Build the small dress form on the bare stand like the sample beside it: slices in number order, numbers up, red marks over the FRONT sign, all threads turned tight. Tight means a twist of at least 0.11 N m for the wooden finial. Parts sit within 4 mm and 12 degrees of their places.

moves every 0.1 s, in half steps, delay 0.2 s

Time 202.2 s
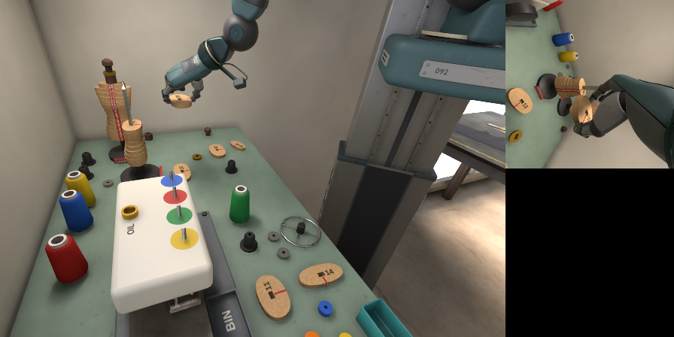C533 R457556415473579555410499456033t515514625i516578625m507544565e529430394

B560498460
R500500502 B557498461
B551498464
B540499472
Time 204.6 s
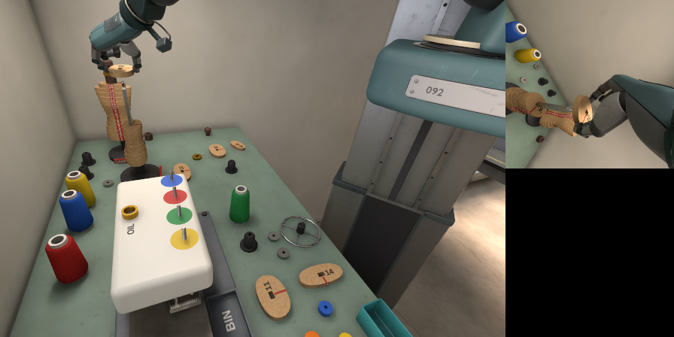C533 R425537408482579558405500470033t515514625i516578625m507544565e515427368

R498512500498502500500
R496524502496502500500
R496526502
R498524502
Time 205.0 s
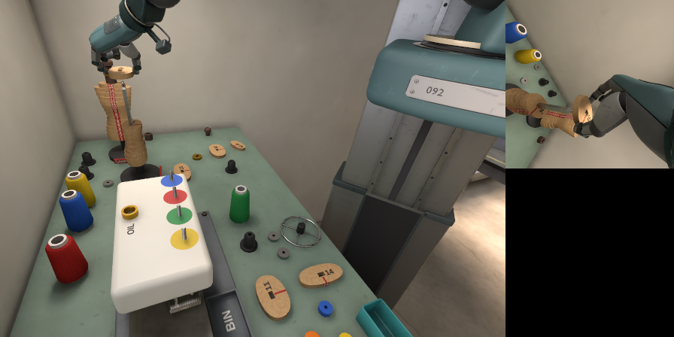C533 R425539408483580558404500471033t515514625i516578625m507544565e515427368

R502522500
R502522500
R500522500
R500522500
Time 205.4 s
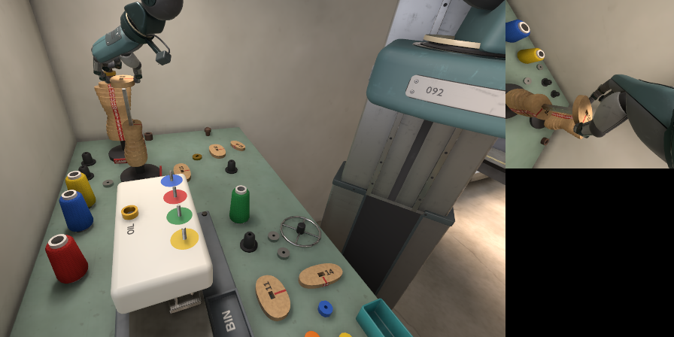C533 R425544409483580557404500471033t515514625i516578625m507544565e512431369

R500526498
R500536498
R500556500
R500576500
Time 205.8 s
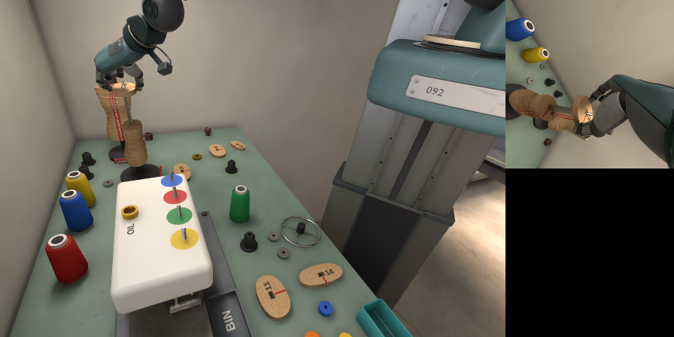C533 R425549409483580557404500471033t514513625i516578625m507544565e510434370

R500584498
R500576498
R500554498
R500532500500500500500t501506500i500495500
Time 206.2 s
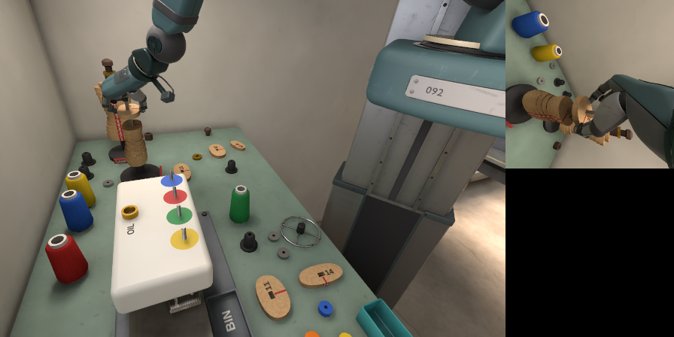C533 R425565409483580557404500471033t515513625i516578625m507544565e505444372

R500514500t500502500i500498500
Rt500499500i500501500
R500500498t500496500i500503500
Rt500495500i500505500
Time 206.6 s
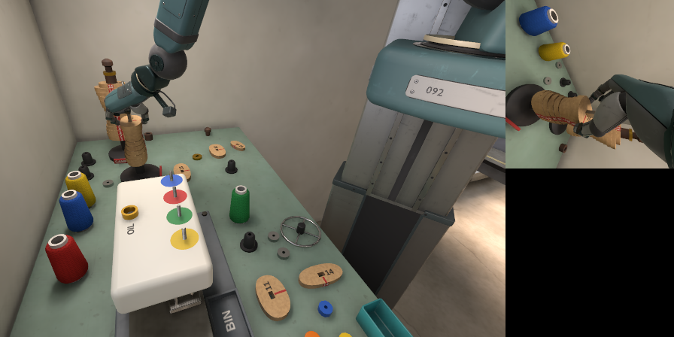C533 R425571409483580557404500471033t515513625i515578625m507544565e502451373

Rt500494500i500507500m500499504
Rt500497500i500505500m500500506
Rm500499507
Rm500500506
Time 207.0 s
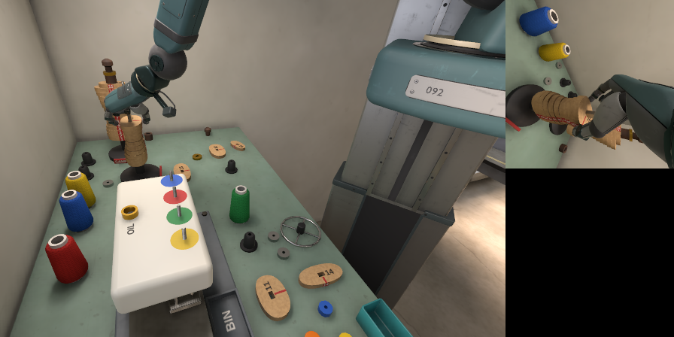C533 R425571408483580557404500471041t514508625i515584625m507544567e502451373

hold
hold
R507482485
R519466463498498500500i500501500
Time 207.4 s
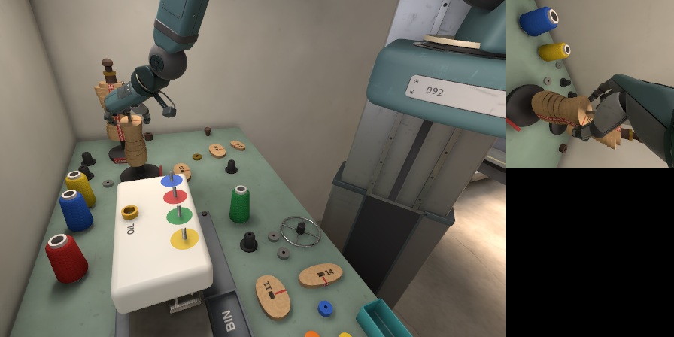C533 R425571408483580557404500471043t515507625i515586625m507544574e502451373

R545466436494498501500
R571478416488500501500
R586484407486500501500
R592486403486500499500
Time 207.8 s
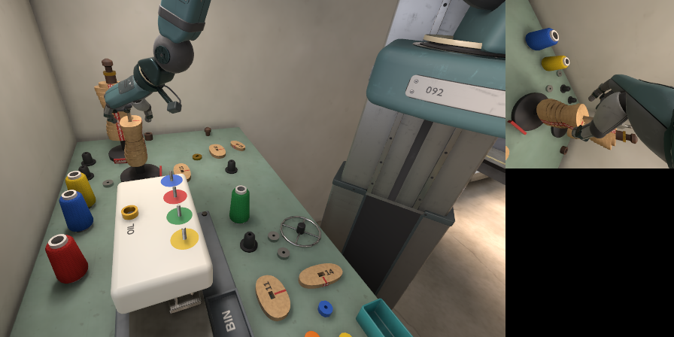C533 R431566399482582554405498470043t515507625i515586625m507544574e504444369

R592484401486498497500
R591480399486496497500
R591480397486494497500
R588484401486494497500
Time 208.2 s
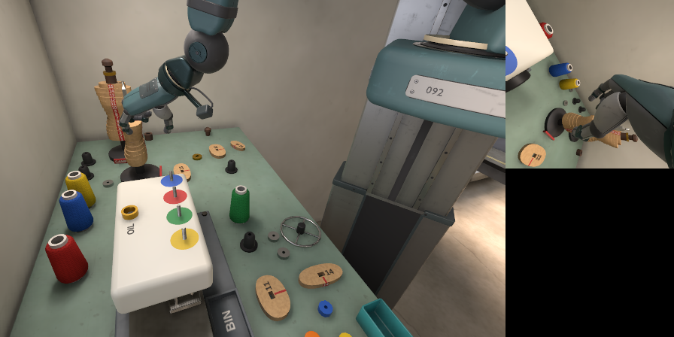C533 R450562378481587546405496469043t515507625i515586625m507544574e509432361

R575488416488494499500
R557492437490496499500
R533496465
hold
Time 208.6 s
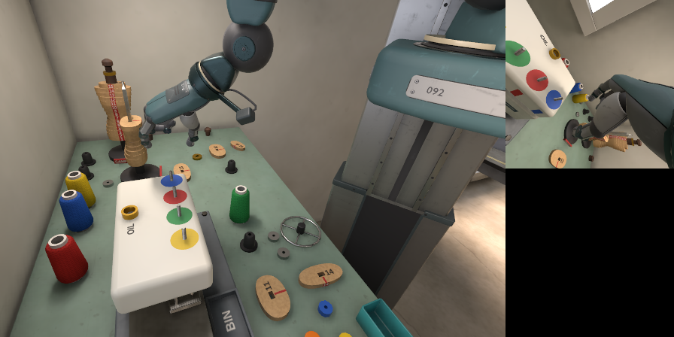C533 R467559359480591537406493466043t515507625i515586625m507544574e513424352

hold
R500502498
B499500499
R500500498 B491500494
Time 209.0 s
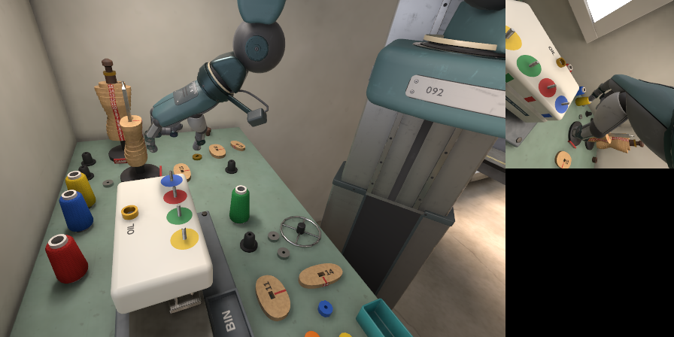C533 R469559356480591535406493466043t515507625i515586625m507544574e514423350

R500498500500500500500 B478500486
R502498504 B469500481
B471500483
B484500491
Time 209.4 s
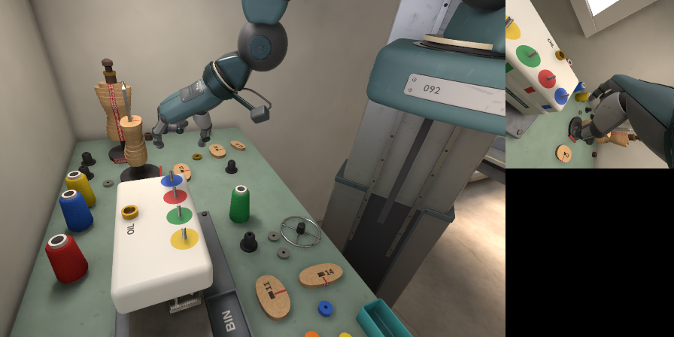C533 R472559363481591536406494468043t515507625i515586625m507544574e516423354

hold
hold
hold
hold
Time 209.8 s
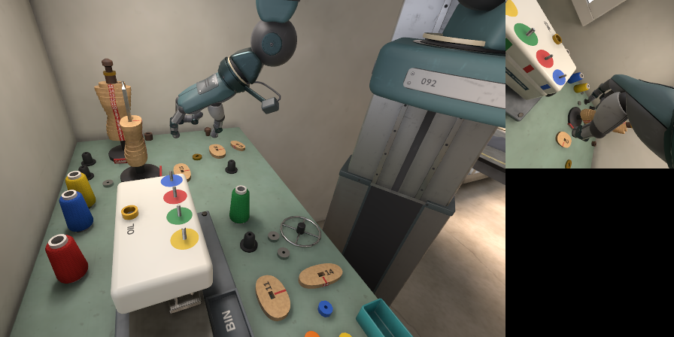C533 R475559371482591536405493470043t515507625i515586625m507544574e520423363

hold
hold
hold
hold
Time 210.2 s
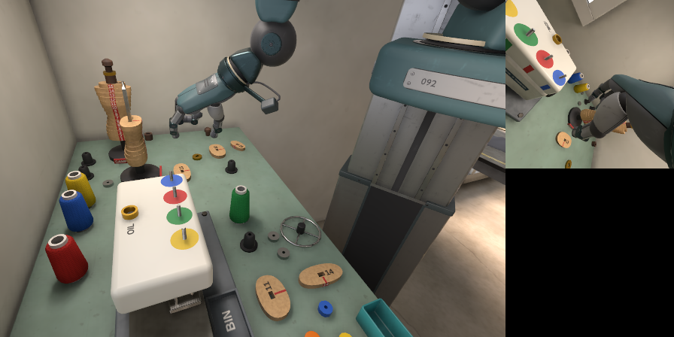C533 R476559371482591536405493470043t515507625i515586625m507544574e520423363

hold
hold
R516522481496502506500
R533544461487504511500
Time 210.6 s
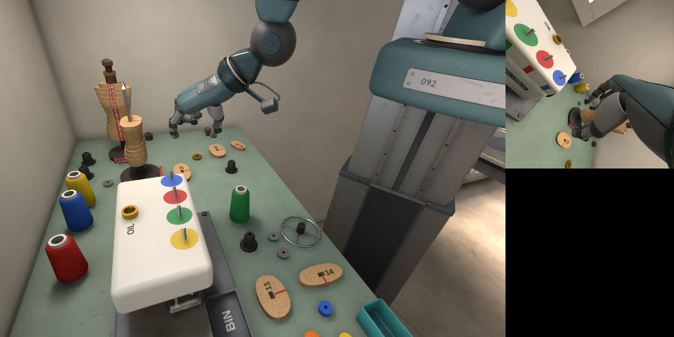C533 R476559371482591536405493470043t515507625i515586625m507544574e520423363

R555560442481506510500
R572568430475506506500
R579570420472504494500
R577568414473500482500
